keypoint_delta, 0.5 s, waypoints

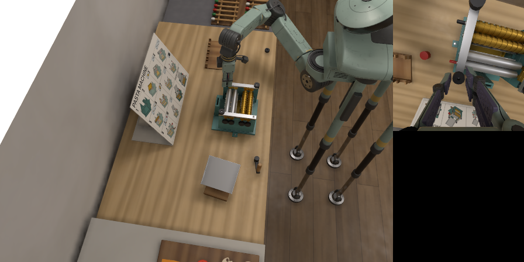R 109 1242 1049, 0 100 0, 5 0 -100, 31. Base. Camera 1387, -2 85 53, 100 2 0

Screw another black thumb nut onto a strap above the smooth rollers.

R499500500490499465511499536 B500500500
